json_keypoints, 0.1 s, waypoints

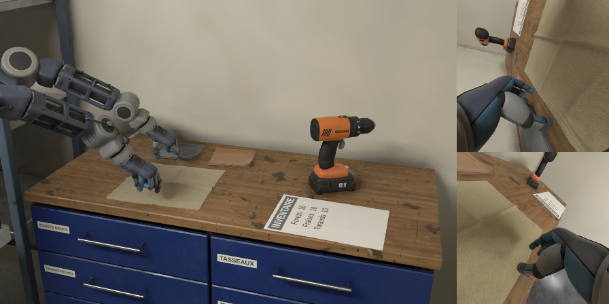R 655 383 1074, -2 23 -97, 100 9 0, 21, tips 12 16 104, 13 63 105, 6 36 62, -8 33 56. L 608 626 1067, -1 36 -93, -100 -4 -1, 39, tips 13 -4 105, 13 -76 106, 6 -37 62, -8 -34 56. Camera 1283 -813 1726, -29 88 -38, 95 31 0
{"right": {"points": [657.5, 356.0, 1191.0, 634.2, 381.5, 1074.3, 675.3, 385.2, 1074.2], "thumb": [12.3, 16.0, 104.3], "index": [12.8, 63.3, 105.4], "middle": [5.6, 36.4, 61.9], "ring": [-8.2, 33.4, 55.6]}, "left": {"points": [609.0, 582.1, 1178.5, 578.5, 624.6, 1066.5, 637.9, 627.0, 1067.0], "thumb": [12.9, -4.5, 104.6], "index": [12.6, -76.4, 105.5], "middle": [5.6, -36.6, 62.3], "ring": [-8.3, -33.7, 55.9]}}

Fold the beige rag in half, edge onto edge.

{"right": {"points": [660.1, 356.6, 1184.2, 636.8, 382.1, 1067.4, 678.1, 385.8, 1067.3], "thumb": [12.4, 15.7, 104.3], "index": [12.8, 61.7, 105.4], "middle": [5.6, 36.1, 60.8], "ring": [-8.2, 33.3, 55.2]}, "left": {"points": [622.9, 582.0, 1173.9, 596.0, 625.8, 1062.4, 647.9, 628.0, 1062.8], "thumb": [12.8, -8.0, 105.0], "index": [12.6, -68.3, 105.5], "middle": [5.4, -37.3, 62.5], "ring": [-8.3, -33.7, 55.1]}}
